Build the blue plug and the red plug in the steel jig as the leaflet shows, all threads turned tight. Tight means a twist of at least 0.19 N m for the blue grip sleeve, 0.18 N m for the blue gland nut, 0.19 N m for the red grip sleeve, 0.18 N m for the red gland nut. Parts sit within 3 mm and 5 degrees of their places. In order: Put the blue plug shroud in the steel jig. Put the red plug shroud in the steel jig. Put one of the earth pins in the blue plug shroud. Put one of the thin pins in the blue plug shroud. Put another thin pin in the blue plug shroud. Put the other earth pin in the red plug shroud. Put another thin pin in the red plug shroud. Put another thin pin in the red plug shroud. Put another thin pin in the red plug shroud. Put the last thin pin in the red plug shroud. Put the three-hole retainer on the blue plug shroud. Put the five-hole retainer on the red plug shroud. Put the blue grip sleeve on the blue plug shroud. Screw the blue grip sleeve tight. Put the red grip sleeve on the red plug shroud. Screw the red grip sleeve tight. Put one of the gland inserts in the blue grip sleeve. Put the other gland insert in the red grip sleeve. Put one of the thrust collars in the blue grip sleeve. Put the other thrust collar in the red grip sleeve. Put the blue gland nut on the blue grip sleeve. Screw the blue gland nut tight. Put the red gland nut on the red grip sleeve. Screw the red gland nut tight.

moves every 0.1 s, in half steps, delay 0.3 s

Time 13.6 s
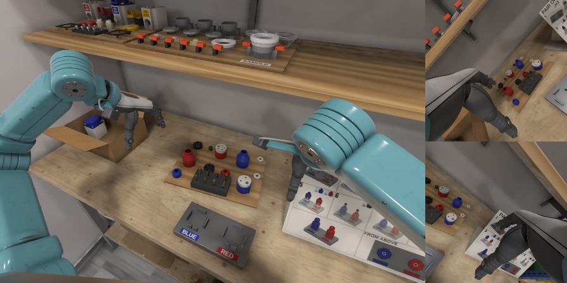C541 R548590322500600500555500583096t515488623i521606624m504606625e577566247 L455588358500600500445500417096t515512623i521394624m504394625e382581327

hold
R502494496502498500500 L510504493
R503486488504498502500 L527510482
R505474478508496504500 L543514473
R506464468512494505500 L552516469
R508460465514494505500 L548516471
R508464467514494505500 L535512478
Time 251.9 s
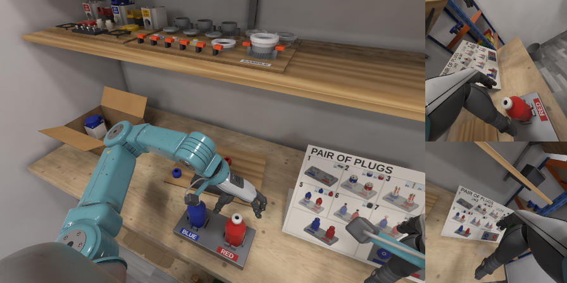C541 R567583279501599514580490560096t515488623i521606624m504606625e574584207 L516624323500600500400500506091t515505625i521401626m504398625e434599364

L431512581500508500500t500493500i500509500m500510500
L430516584500508500500t500495500i500504500m500505500
L430520584501508502500t500499500m499500500
L430522584501508502500t500494500i500503500m500501500
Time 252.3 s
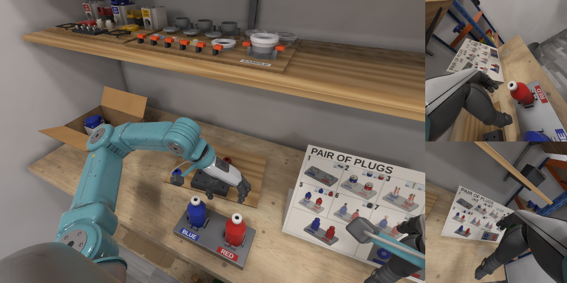C541 R567583279501599515580490560096t515488623i521606624m504606625e574584207 L505623336500600500400500509060t515490625i521416626m504415625e415603361

L430520584500508500500t499500500i500501500m500501500
L430520584500508500500t500496500i500504500m500503500
L430522584503508501500t500502500i500499500m500501500
L430528584503508501500i500499500e470508481
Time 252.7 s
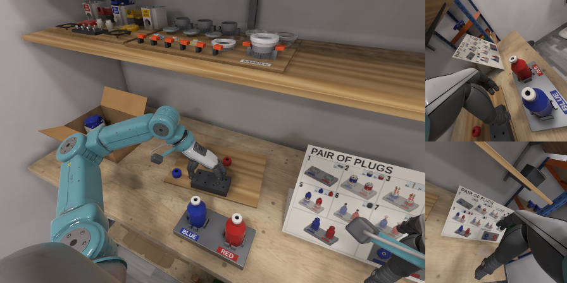C541 R567583279501599515580490560096t515488623i521606624m504606625e574584207 L491627354500600499401500515052t515486625i521419626m504418625e399605354

L431532581501508502500t500502500
L436542577500508500500
L440554572501506502500
L452562560503506501500
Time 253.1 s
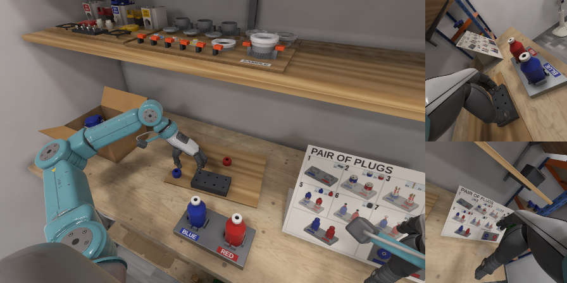C541 R567583279501599515580490560096t515488623i521606624m504606625e574584207 L476633372500600500402500521052t515487625i521419626m504419625e392606349

L465566542
L480558523500504500500
L492544511
L499524503
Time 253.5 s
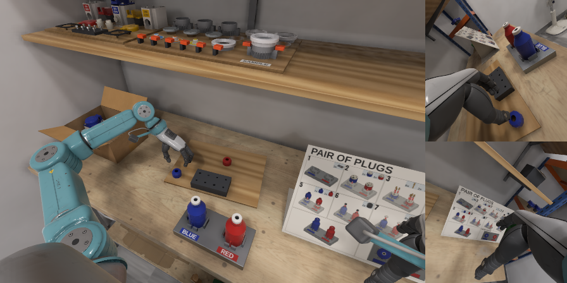C541 R567583279501599515580490560096t515488623i521606624m504606625e574584207 L465644386500600500403500525053t515487625i521419626m504419625e391606348

L500510500
L500502500
hold
hold
